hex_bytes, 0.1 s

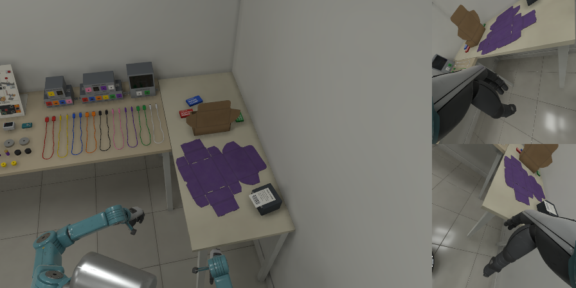R 79 1489 527, -3 98 -20, 12 20 97, 96, tips 15 -12 123, 21 106 124, 4 106 125. L -271 1480 712, -6 99 -12, -44 -14 -88, 38, tips 15 -21 124, 21 -73 125, 4 -74 126. Base. Camera 2387, 5 78 63, 100 -6 0

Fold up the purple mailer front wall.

8008008008008008000008008008008008008008008008008008008008008008009C28008008008008008008008008008C6920786
